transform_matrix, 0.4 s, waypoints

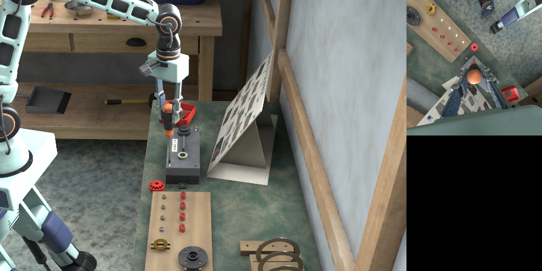R 444 198 248, 0 0 -100, -96 28 1, 32. Base. Camera 799 -1054 1051, -16 81 -56, 98 22 3
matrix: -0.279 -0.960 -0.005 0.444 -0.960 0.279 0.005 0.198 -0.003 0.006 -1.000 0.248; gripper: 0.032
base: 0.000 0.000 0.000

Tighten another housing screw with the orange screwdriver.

matrix: 0.130 -0.991 -0.004 0.443 -0.991 -0.130 -0.004 0.199 0.003 0.004 -1.000 0.254; gripper: 0.023
